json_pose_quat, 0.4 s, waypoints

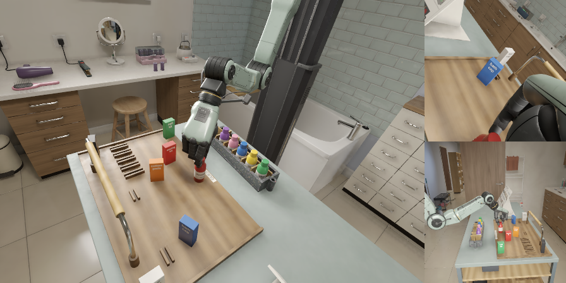R 644 206 97, 0 -1 -100, 88 47 0, 7, tips 19 37 149, 21 74 150, 8 53 81, -14 49 72. Base. Camera 966 550 527, -57 -55 -61, -75 65 12
{"arm": {"position": [0.644, 0.206, 0.097], "rotation": [0.002, 0.514, 0.858, -0.002], "gripper": 0.007, "thumb": [0.019, 0.037, 0.149], "index": [0.021, 0.074, 0.150], "middle": [0.008, 0.053, 0.081], "ring": [-0.014, 0.049, 0.072]}, "base": [0.000, 0.000, 0.000]}

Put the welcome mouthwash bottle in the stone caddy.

{"arm": {"position": [0.630, 0.196, 0.117], "gripper": 0.000, "thumb": [0.020, 0.047, 0.145], "index": [0.023, 0.064, 0.147], "middle": [0.008, 0.053, 0.077], "ring": [-0.014, 0.050, 0.068]}}
